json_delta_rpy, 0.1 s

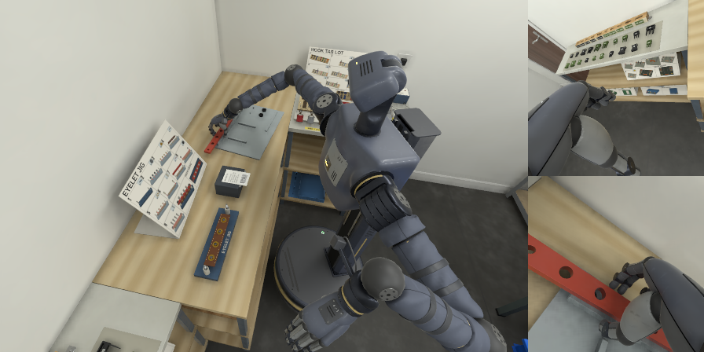R 499 -578 38, 0 1 -100, 88 -47 0, 46, tips 15 16 124, 24 77 125, 7 78 126, -10 40 66, -21 39 60. L 327 442 316, 0 0 -100, -97 -26 0, 96, tips 15 12 123, 21 -106 124, 4 -106 125, -13 -107 122, -28 -104 102. Base. Camera 475 560 990, -13 -64 -76, -98 17 2

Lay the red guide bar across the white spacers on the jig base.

{"right": {"grip": 0.38}}
